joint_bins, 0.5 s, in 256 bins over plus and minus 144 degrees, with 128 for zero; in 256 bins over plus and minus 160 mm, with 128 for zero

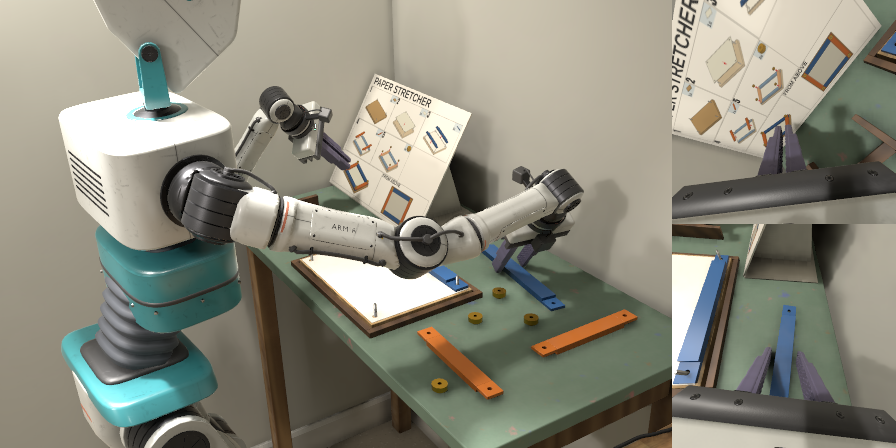R joints 64 26 -31 39 -106 88 -77, 649 -251 18, 15 56 -81, 97 -26 0, 46. L joints 33 8 -16 117 -1 -106 -37, 575 214 122, 68 10 -72, -55 -57 -61, 6. Torso joints 338. Base. Camera -365 -1206 771, 49 76 -43, 82 -56 -7

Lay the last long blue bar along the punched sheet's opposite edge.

128 128 128 128 128 128 128 38 128 128 128 128 128 128 128 16 128 128 128 128
